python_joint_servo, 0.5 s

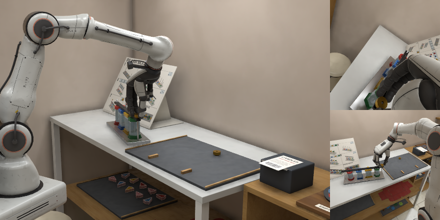R joints 36 12 95 7 98 -135, 520 -174 928, -1 0 -100, 48 88 -1, 21, tips 20 45 177, 34 86 178, 9 87 178, -14 57 94, -30 56 84. Torso joints 340. Base. Camera -880 -1125 1350, 84 49 -24, 51 -86 0
arm.servo_j([0.626, 0.202, 1.655, 0.119, 1.709, -2.356])
arm.gripper.move(0.021)
arm.move_thumb(0.020, 0.045, 0.177)
arm.move_index(0.034, 0.086, 0.178)
arm.move_middle(0.009, 0.087, 0.178)
arm.move_ring(-0.014, 0.057, 0.094)
arm.move_little(-0.030, 0.056, 0.084)
torso.move(0.340)
base.move(0.000, 0.000, 0.000)

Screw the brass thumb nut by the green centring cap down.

arm.servo_j([0.598, -0.097, 1.997, 0.348, 1.042, -1.460])
arm.gripper.move(0.005)
arm.move_thumb(0.022, 0.054, 0.174)
arm.move_index(0.033, 0.083, 0.177)
arm.move_middle(0.009, 0.083, 0.176)
arm.move_ring(-0.014, 0.057, 0.087)
arm.move_little(-0.029, 0.057, 0.078)
